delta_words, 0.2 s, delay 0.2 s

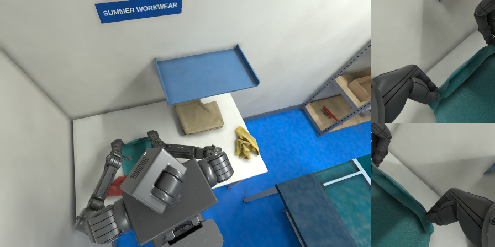R -170 1167 509, -21 93 31, -37 -37 85, 0, tips 14 31 106, 14 44 106, 3 42 106, -11 38 102, -24 40 92. L -338 1166 454, -1 93 38, 19 37 -91, 2, tips 11 -30 105, 14 -43 105, 3 -44 107, -11 -39 102, -23 -40 92. Base. Camera 1214, 5 88 47, 100 -6 0

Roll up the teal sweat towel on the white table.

R right 5 down 17 near 18 tipaway 5 tipleft 2t501524490i502486495m501494496r500500500l500500500 L right 5 down 16 near 19 tipaway 6 tipleft 1 close 2t504478492i502513496m501508496r500500500l501500500 B500500500
